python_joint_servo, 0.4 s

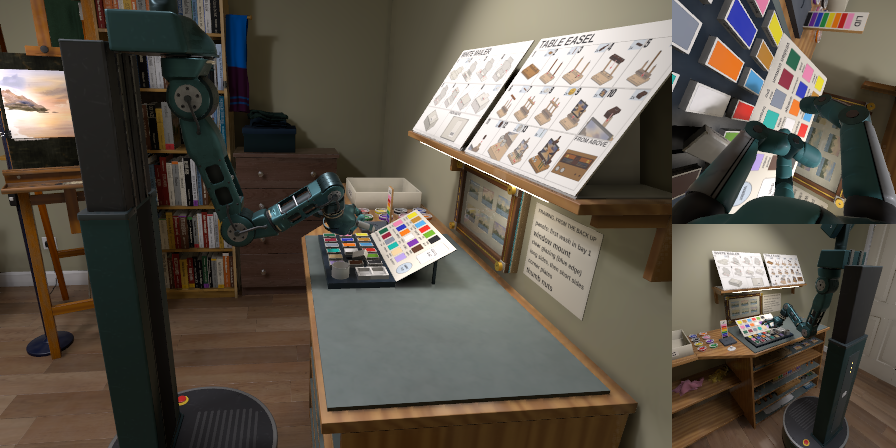R joints 2 10 112 31 -110 -11, 535 124 928, 70 56 -45, 58 -8 81, 42, tips 0 30 106, 25 15 152, -25 15 152. Torso joints 674. Base. Camera 294 -1091 1361, 12 94 -32, 99 -12 3
arm.servo_j([0.030, 0.178, 1.953, 0.538, -1.912, -0.184])
arm.gripper.move(0.042)
arm.move_thumb(0.000, 0.030, 0.106)
arm.move_index(0.025, 0.015, 0.152)
arm.move_middle(-0.025, 0.015, 0.152)
torso.move(0.674)
base.move(0.000, 0.000, 0.000)

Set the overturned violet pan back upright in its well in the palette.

arm.servo_j([0.128, 0.262, 1.851, 0.430, -1.912, -0.853])
arm.move_thumb(0.000, 0.030, 0.107)
arm.move_index(0.025, 0.014, 0.152)
